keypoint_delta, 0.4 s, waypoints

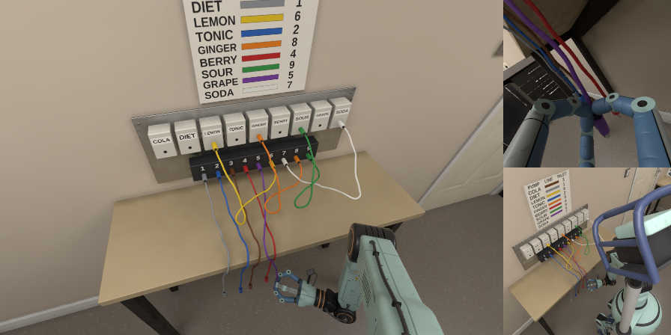R 84 914 328, -95 1 32, 15 90 41, 0, tips 0 0 131, 11 9 131, -8 5 131. Base. Camera 1515, 0 69 72, 100 0 0

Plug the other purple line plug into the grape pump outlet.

R500500500498488495502512505t500517485i477485479m522488478 B500500500
